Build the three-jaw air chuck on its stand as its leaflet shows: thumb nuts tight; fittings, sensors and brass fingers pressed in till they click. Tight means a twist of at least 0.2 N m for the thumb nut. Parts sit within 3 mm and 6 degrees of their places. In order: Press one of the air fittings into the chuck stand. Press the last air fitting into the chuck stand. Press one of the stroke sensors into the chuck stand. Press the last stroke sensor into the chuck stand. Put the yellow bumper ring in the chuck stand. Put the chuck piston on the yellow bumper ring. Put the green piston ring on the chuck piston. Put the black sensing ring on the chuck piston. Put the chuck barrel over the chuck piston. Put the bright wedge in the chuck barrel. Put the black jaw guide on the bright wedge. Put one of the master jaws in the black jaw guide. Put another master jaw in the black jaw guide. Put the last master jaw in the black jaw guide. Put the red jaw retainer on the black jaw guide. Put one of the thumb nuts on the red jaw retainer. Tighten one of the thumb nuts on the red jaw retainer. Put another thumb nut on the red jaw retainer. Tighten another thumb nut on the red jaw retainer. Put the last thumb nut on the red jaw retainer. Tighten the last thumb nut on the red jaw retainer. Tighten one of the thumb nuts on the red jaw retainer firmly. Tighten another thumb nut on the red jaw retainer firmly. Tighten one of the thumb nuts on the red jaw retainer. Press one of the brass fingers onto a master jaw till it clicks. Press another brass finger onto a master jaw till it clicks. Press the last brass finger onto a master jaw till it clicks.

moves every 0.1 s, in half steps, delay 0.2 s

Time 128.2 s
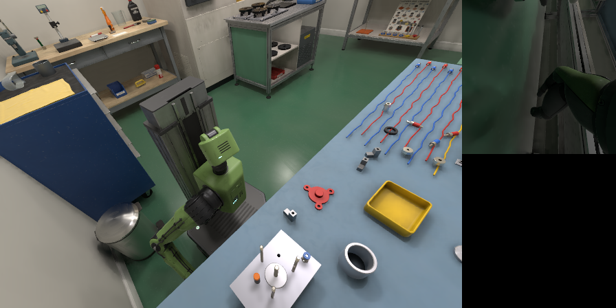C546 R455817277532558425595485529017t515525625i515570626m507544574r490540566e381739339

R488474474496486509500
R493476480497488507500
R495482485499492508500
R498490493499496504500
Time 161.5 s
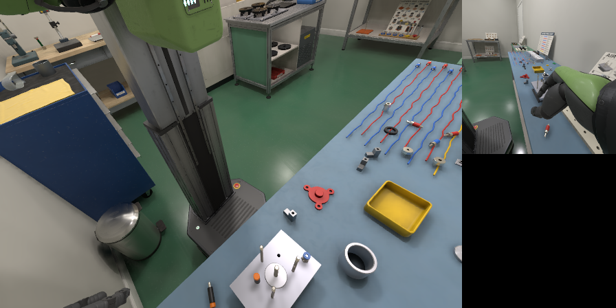C546 R447578260514581557598479506014t514526625i515567625m506543574r490540566e400494274

R503468497519498518500
R503474499516498515500
R504480500511498511500
R503484499507498509500
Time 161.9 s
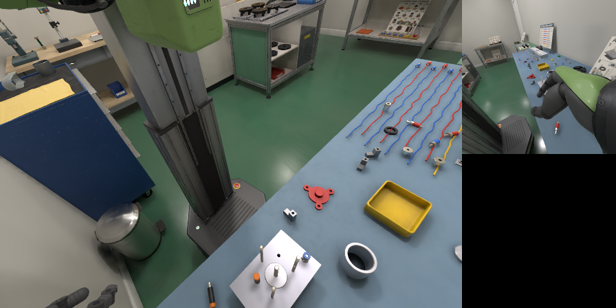C546 R447570259501572570600493505014t514526625i515567625m506543574r490540566e407489271

R503490499504500506500
hold
hold
R499500502500500500500
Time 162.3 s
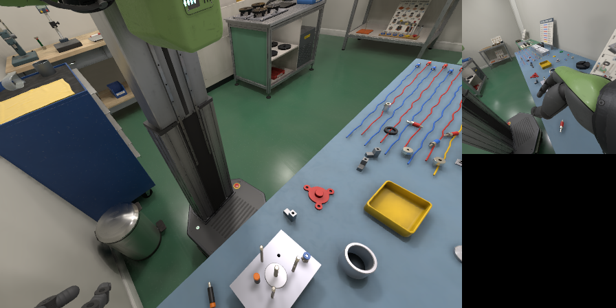C546 R447566259496567574600500506014t514526625i515567625m506543574r490540566e410488269

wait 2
R500502500
R500510500e500510500
R500522500e500524500
R500534500e500536500
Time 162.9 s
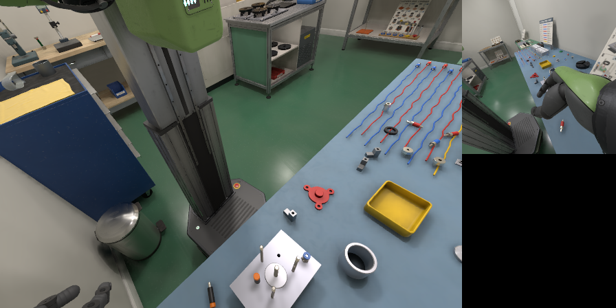C546 R447567259496567574600500506014t514526625i515567625m506543574r490540566e410488269

R500542500e500540500
R502552501e500544500
R502554501e500546500
R501552498e500546500
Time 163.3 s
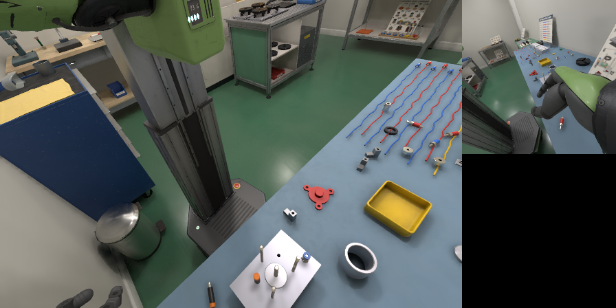C546 R447576259496567574600500506014t514526625i515567625m506543574r490540566e410497269

R501546498e500544500
R501546498e500544500
R501546498e500544500
R501546498e500544500
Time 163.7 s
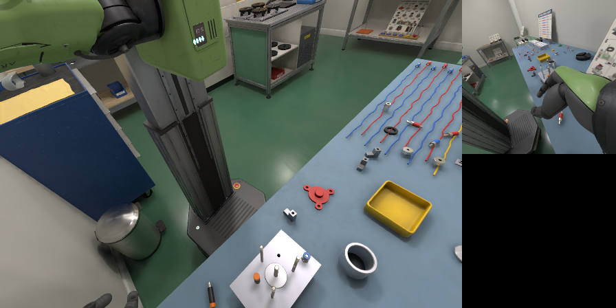C546 R447585260496567574600500506014t514526625i515567625m506543574r490540566e410504269

R503548499e500546500
R503546499e500544500
R501548498e500544500
R501548498e500544500
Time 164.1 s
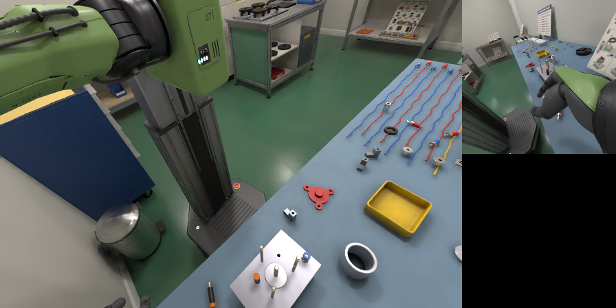C546 R447596259496567574600500506014t514526625i515567625m506543574r490540566e410517269

R501548498e500546500
R501546498e500544500
R501546498e500546500
R502542501e500544500
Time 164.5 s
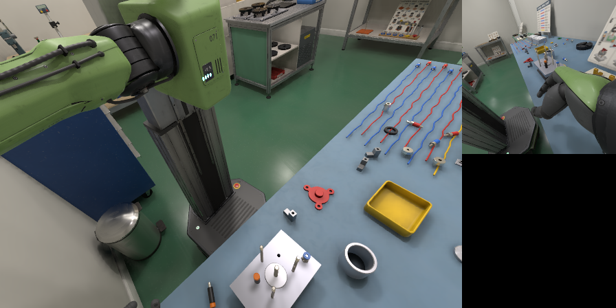C546 R447606259496568574600500506014t514526625i515567625m506543574r490540566e410527269

R502534501e500542500
R500522500e500528500
R500510500e500512500
hold
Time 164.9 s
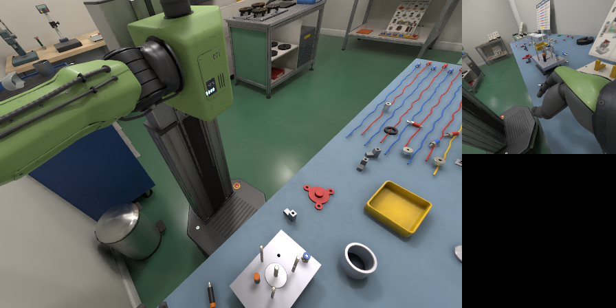C546 R447613259496567574600500506014t514526625i515567625m506543574r490540566e410534269

hold
hold
B500500501
B500500510
B500500526
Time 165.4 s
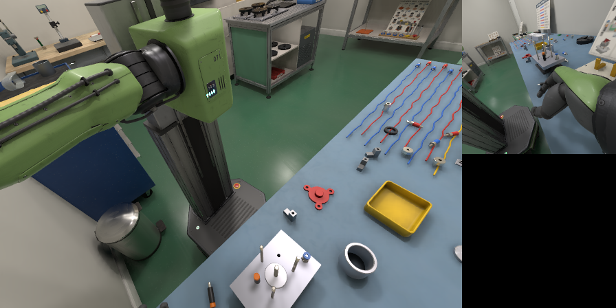C546 R447614259496567574600500506014t514526625i515567625m506543574r490540566e410535269

B500500544
R504498500 B500500555
B500500557
B500500548
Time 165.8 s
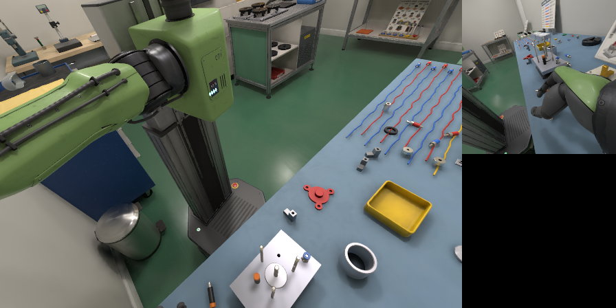C546 R459614259489567573599500515014t514526625i515567625m506543574r490540566e418535266

R499500502 B500500533
hold
R496502500
hold
